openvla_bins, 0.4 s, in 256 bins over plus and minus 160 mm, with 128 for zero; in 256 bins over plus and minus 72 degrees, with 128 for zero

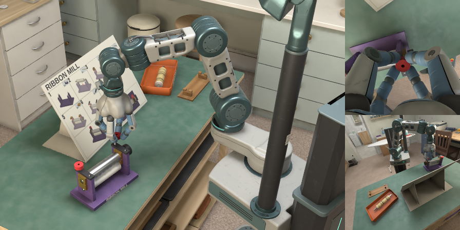R -179 61 1501, -2 81 59, 98 13 -14, 21, tips 0 -19 157, 20 0 157, 0 21 158, -20 0 157. Base. Camera 1090, 2 -81 -59

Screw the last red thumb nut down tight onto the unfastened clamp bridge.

128 129 127 128 127 127 9 128 128 128 128 128 128 128 128 128 128 128 128 128 128 128
